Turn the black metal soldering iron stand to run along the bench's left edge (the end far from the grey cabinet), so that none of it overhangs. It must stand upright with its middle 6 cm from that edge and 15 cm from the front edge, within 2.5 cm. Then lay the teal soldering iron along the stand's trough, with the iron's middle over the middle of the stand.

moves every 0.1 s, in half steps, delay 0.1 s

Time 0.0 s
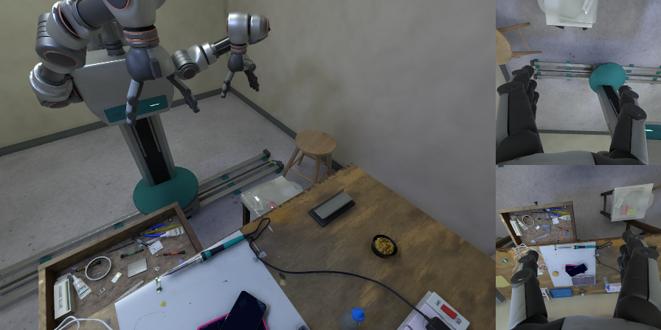C543 R452570366500600500584500554126t500425645i523574647m500574647r477574647e384543406 L496604468500600500416500446126t500576645i523426647m500426647r477426647e513567547

hold
B500501497
B500505491
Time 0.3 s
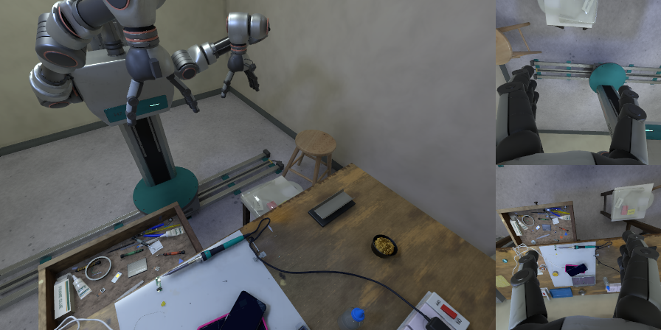C543 R452570366500600500585500553126t500425645i523574647m500574647r477574647e383543406 L496604468500600500416500446126t500576645i523426647m500426647r477426647e513567546

B500510482
B499515472
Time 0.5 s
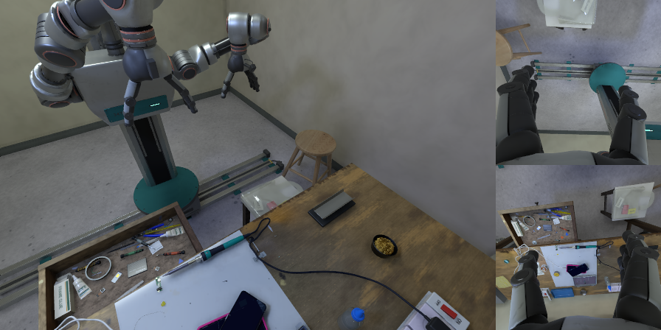C543 R450570365500600500586500551126t500425645i523574647m500574647r477574647e383543406 L496604466500600500414500449126t500576645i523426647m500426647r477426647e516567544

B499519463
B499524455
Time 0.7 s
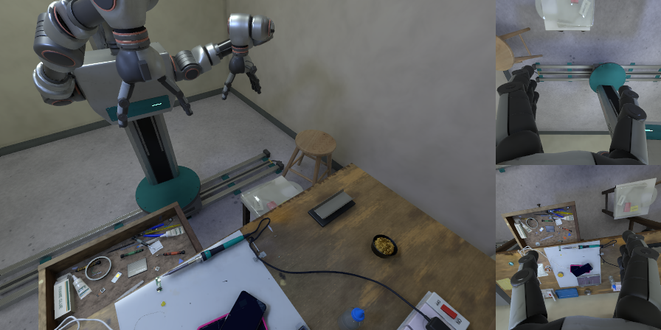C543 R448570363500600500588500548126t500425645i523574647m500574647r477574647e382543407 L498604462500600500412500452126t500576645i523426647m500426647r477426647e519567541

B497529448
B495532442
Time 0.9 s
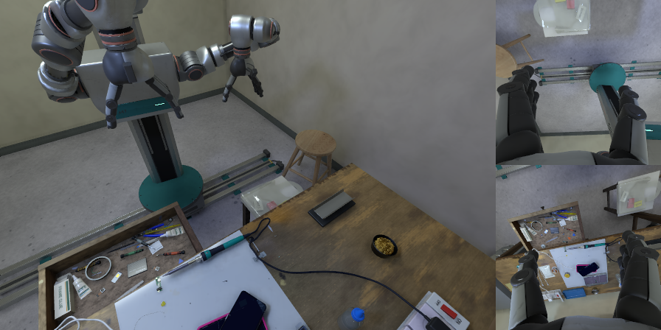C543 R440570360500600500592500539126t500425645i523574647m500574647r477574647e379543411 L500604454500600500408500461126t500576645i523426647m500426647r477426647e530567529

B493535436
B491539431
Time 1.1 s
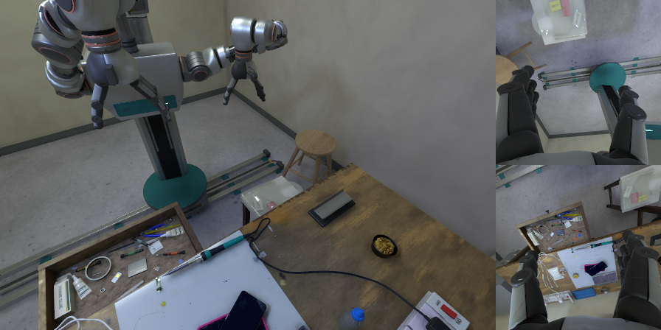C543 R432570359500600500595500530126t500425645i523574647m500574647r477574647e376543415 L501604447500600500405500470126t500576645i523426647m500426647r477426647e538567518

B488541427
B485542424
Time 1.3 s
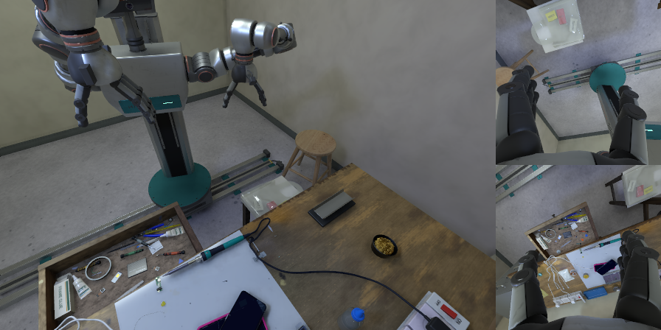C543 R423570360500600500598500519126t500425645i523574647m500574647r477574647e374543422 L501604439500600500402500481126t500576645i523426647m500426647r477426647e546567505

B482542422
B479541421
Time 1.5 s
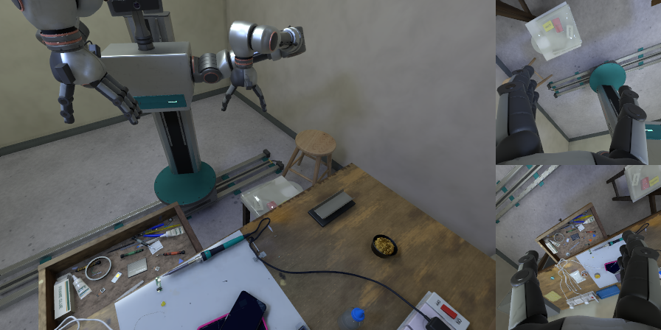C543 R413570363500600500600500507126t500425645i523574647m500574647r477574647e371543430 L500604431500600500400500493126t500576645i523426647m500426647r477426647e552567492

B477539421
B476537423
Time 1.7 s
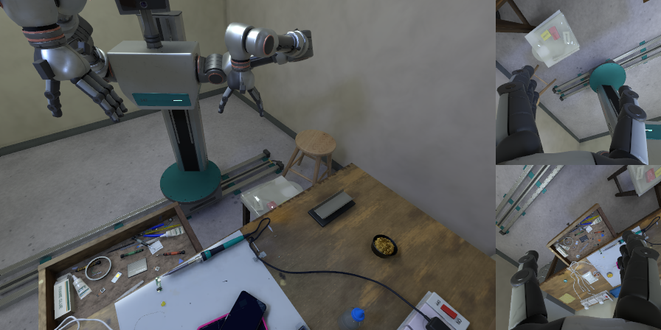C543 R402570368500600500600500494126t500425645i523574647m500574647r477574647e369543440 L496604426500600500400500506126t500576645i523426647m500426647r477426647e556567479

B475534426
B473530430
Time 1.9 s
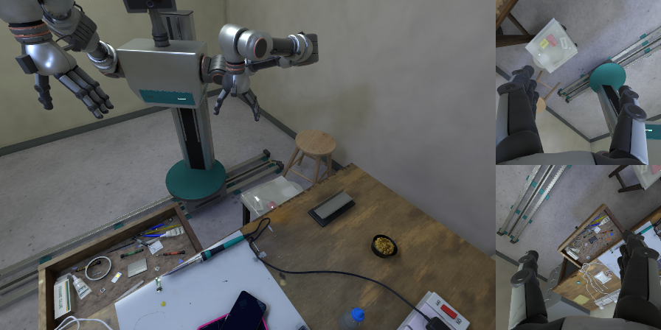C543 R391570375500600500598500483126t500425645i523574647m500574647r477574647e367543451 L492604421500600500402500517126t500576645i523426647m500426647r477426647e558567467

B474527434
B476523439
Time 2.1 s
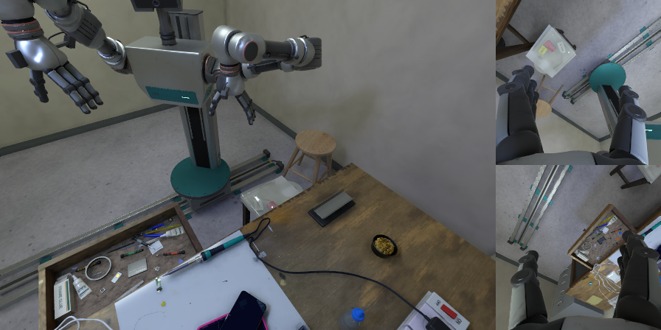C543 R384570381500600500597500475126t500425645i523574647m500574647r477574647e366543456 L489604419500600500403500525126t500576645i523426647m500426647r477426647e558567462

B478519446
B481515454
